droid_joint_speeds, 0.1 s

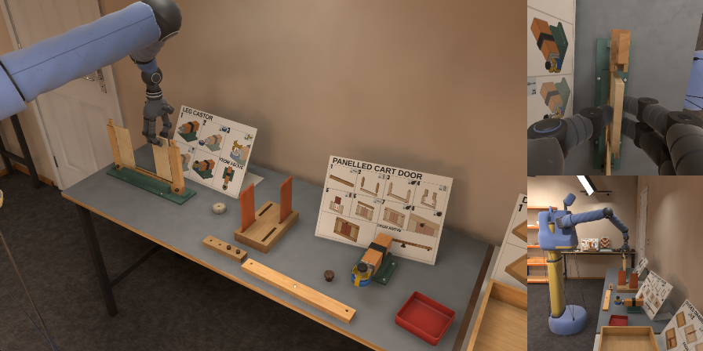R joints 104 18 -125 90 -61 16 -20, 816 -71 246, -5 0 -100, -100 -2 5, 3, tips 0 -12 176, 15 13 178, -15 13 177. Torso joints 892. Base. Camera -260 -1311 1101, 69 48 -54, 56 -83 -2

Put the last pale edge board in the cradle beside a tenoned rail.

[-0.03, -0.01, -0.01, -0.03, 0.02, -0.01, -0.02, 1.00, 0.000, 0.000, 0.000, 0.000, 0.000, 0.000, 0.000, 0.000, 0.000, 0.000, 0.000, 0.000, 0.00]
